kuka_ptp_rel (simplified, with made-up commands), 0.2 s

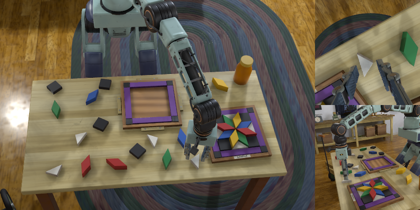R joints -23 74 -4 39 5 68 33, 674 250 52, 0 0 -100, -22 -97 0, 44. Torso joints 303. Base. Camera 1348 -12 1334, -57 9 -81, 10 99 4

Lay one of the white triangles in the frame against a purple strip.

PTP_REL {A1 0.04, A2 0.79, A3 0.01, A4 -0.81, A5 0.00, A6 0.03, A7 0.02}
